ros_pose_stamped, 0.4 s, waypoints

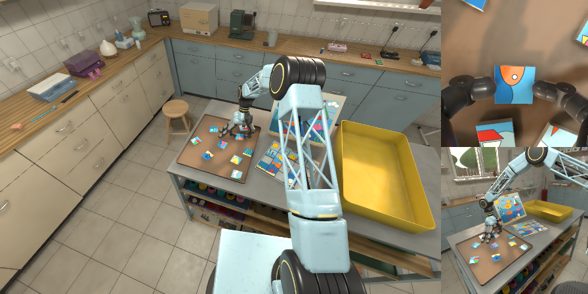R 776 196 16, -24 3 -97, -4 100 4, 41, tips 0 -33 158, 30 120 161, 0 31 161, -30 120 161. Base. Camera 16 214 844, 62 8 -78, 14 -99 0
pose: {position: {x: 0.7757, y: 0.1964, z: 0.0156}, orientation: {x: 0.022, y: -0.992, z: -0.019, w: 0.121}}
gripper: {position: 0.0411}
thumb: {thumb_x: 0.0000, thumb_y: -0.0333, thumb_z: 0.1584}
index: {index_x: 0.0303, index_y: 0.1200, index_z: 0.1612}
middle: {middle_x: 0.0000, middle_y: 0.0311, middle_z: 0.1606}
ring: {ring_x: -0.0303, ring_y: 0.1202, ring_z: 0.1610}
base: {forward: 0.0000, left: 0.0000, turn_left: 0.000}

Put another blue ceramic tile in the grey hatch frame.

pose: {position: {x: 0.7753, y: 0.1966, z: 0.0244}, orientation: {x: 0.020, y: -0.992, z: -0.020, w: 0.121}}
gripper: {position: 0.0261}
thumb: {thumb_x: 0.0000, thumb_y: -0.0307, thumb_z: 0.1572}
index: {index_x: 0.0303, index_y: 0.1203, index_z: 0.1611}
middle: {middle_x: 0.0000, middle_y: 0.0289, middle_z: 0.1602}
ring: {ring_x: -0.0303, ring_y: 0.1198, ring_z: 0.1610}
